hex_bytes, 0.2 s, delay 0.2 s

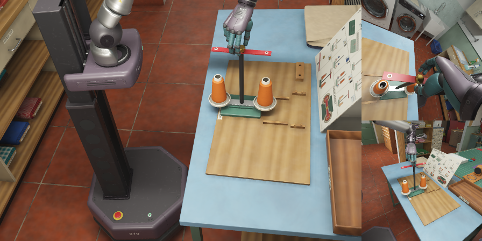R 102 891 1150, -2 100 -2, -60 -3 -80, 42, tips 15 18 125, 23 75 126, 6 75 125, -10 40 66, -21 39 59. Base. Camera 1186, -8 73 68, 99 11 0

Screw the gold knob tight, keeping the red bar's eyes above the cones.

800800800800800800539800800800800800800800800800800800800800800800800800800
